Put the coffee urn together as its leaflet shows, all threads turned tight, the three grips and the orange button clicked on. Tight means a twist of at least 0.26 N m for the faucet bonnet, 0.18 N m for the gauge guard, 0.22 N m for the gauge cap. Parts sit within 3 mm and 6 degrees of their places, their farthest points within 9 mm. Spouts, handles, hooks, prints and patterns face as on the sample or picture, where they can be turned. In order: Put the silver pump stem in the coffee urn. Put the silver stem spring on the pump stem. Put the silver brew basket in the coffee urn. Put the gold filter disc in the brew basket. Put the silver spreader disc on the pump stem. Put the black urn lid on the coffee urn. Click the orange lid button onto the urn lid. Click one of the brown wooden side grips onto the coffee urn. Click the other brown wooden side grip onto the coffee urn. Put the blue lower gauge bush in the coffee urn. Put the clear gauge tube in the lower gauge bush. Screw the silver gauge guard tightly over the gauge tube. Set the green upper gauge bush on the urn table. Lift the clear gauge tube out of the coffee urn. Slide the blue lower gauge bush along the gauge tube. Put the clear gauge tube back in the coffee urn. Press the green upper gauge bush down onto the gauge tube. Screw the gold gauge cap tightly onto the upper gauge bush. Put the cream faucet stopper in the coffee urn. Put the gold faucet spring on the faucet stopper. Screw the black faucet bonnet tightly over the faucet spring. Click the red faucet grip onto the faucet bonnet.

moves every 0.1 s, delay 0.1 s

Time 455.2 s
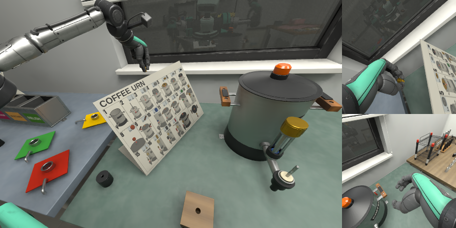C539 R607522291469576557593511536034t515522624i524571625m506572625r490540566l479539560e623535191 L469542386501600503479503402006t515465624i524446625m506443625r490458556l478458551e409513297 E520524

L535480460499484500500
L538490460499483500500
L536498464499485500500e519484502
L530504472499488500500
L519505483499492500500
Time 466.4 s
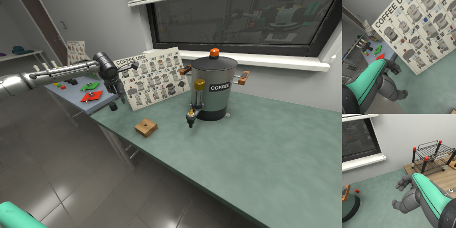C539 R607521291469576557593511536034t515522624i524571625m506572625r490540566l479539560e623536191 L429577385496600503544504410055t515489625i524418625m506418626r490459566l479461560e396522289 E520524

L454522530
L455522530501500499500
L457522529
L464521523501500499500
L475517516
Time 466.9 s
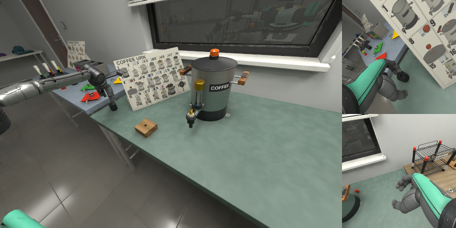C539 R607521291469576557593511536034t515522624i524571625m506572625r490540566l479539560e623535191 L406589400497600502544503410055t515489625i524418625m506418626r490459566l479461560e400528294 E520524

L488510509
hold
hold
L500499500
hold
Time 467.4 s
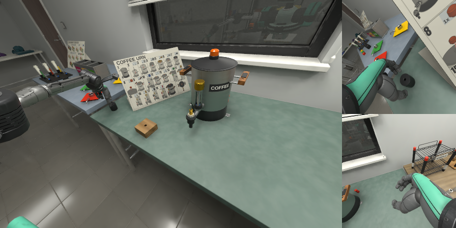C539 R607521291469576557593511536034t515522624i524571625m506572625r490540566l479539560e623536191 L399594405498600503545503411055t515489625i524418625m506418626r490459566l479461560e404531297 E520524

hold
L503503503t500499500m500501500e506498504
L505506506t500494499i500503500m500503499r500500499l500500499
L504509506t500498500i500502500m500503500l501500500
L501513503t500497500i500502500m500502500
